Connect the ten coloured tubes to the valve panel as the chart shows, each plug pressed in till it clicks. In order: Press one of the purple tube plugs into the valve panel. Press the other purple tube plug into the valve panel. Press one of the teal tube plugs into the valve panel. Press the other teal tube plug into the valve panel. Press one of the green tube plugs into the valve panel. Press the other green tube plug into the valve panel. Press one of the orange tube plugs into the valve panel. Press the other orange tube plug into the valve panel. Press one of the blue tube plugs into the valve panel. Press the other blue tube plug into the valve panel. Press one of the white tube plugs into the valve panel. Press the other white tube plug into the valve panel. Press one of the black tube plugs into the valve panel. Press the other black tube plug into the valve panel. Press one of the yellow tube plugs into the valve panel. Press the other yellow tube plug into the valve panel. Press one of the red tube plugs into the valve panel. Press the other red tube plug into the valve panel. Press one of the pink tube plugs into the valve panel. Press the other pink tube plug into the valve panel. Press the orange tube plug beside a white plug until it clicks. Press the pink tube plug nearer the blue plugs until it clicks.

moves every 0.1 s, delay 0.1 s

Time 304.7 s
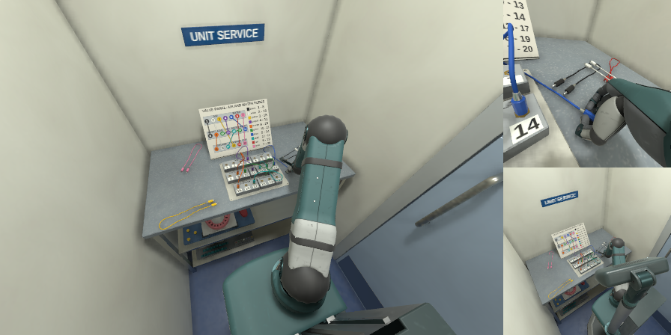C547 R553685415469591526565500576004t517533606i518559608m506544574e543563333 E481547

Rt500499500i500499499
Rt500502499i500497498m500500498
Rt501505497i501495496m500500497
hold
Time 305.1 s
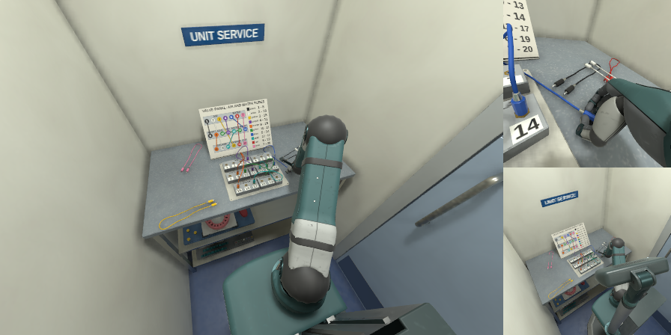C547 R553685415469591526565500576003t517533606i519557608m506544574e543563333 E481547

Rt501507497i501494497m500500497
Rt501506498m500500497
Rm500500497
Rm500500497
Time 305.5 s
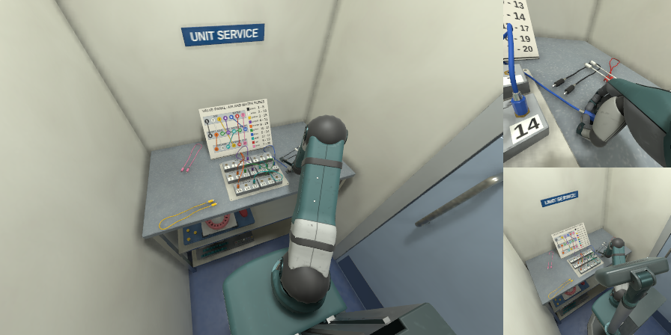C547 R553685415469591526565501576001t517534606i519557607m506544570e543563333 E481547

R500500500500499499500m500500497
R501500500497493494500
R502500500493486489500m500500497
R503500501490479484500
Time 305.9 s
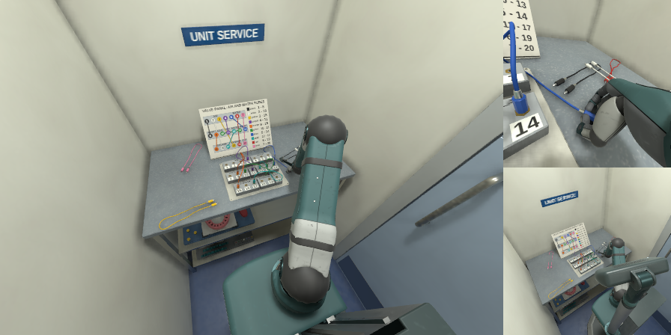C547 R553685415471593524562499578001t518535606i519557608m506544567e543563333 E481547

R503500501489474480500m500500497
R503500500491471479500
R503500500493471478500
R503501500496470478500m500501499
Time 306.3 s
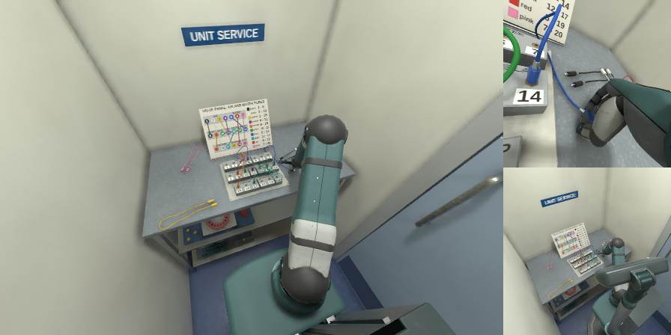C547 R555685414492600504532499595001t518534606i519556607m506544564e543562333 E481547

R503501500498471478500
R503501499500471477500
R503501499502472476500
R504501499506473475500
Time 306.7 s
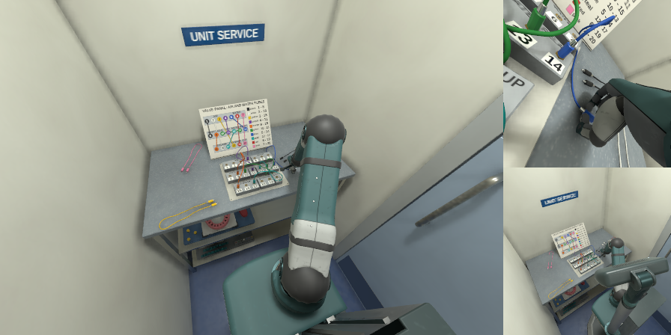C547 R558685414524597504489499599001t518535606i519556607m506545563e542562333 E481547

R504502499509475474500
R504502499511477473500
R504502498513481473500
R504502498513486477500
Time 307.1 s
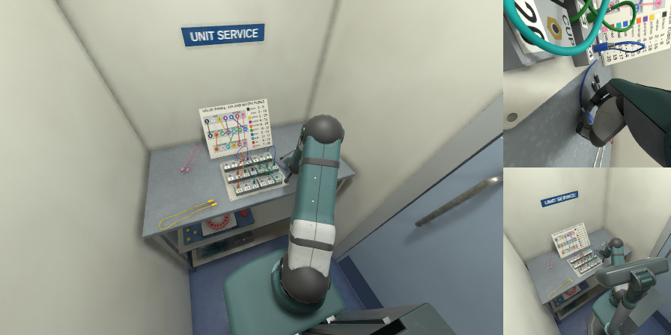C547 R560684415552581528454499589002t519534606i519557607m506545563e541563333 E481547

R503501498510490483500
R502501499506495490500
hold
hold
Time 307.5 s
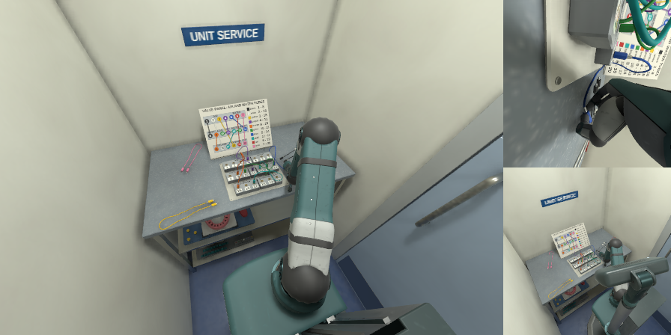C547 R561683415564561547441500580002t519534606i519557607m506545563e541566336 E481547

hold
R500488500t499507496i501492497
R500473500t500510495i502490496
R500454500i502490495
